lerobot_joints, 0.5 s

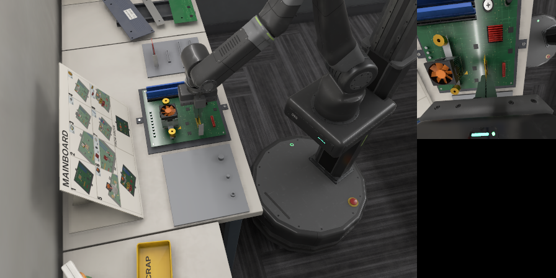R joints 19 38 91 0 52 97, 488 -214 914, 0 0 -100, -90 43 0, 0. Torso joints 449. Base. Camera 948 420 1882, -36 -45 -82, -79 61 1
{"j1.pos": 18.8, "j2.pos": 37.6, "j3.pos": 90.8, "j4.pos": 0.2, "j5.pos": 51.6, "j6.pos": 96.6, "grip.pos": 0, "t1.pos": 449.0, "forward.pos": 0.0, "left.pos": 0.0, "turn_left.pos": 0.0}

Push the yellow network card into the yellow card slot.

{"j1.pos": 18.8, "j2.pos": 39.9, "j3.pos": 91.5, "j4.pos": 0.2, "j5.pos": 48.7, "j6.pos": 96.6, "grip.pos": 0, "t1.pos": 448.0, "forward.pos": 0.1, "left.pos": -0.1, "turn_left.pos": 0.0}
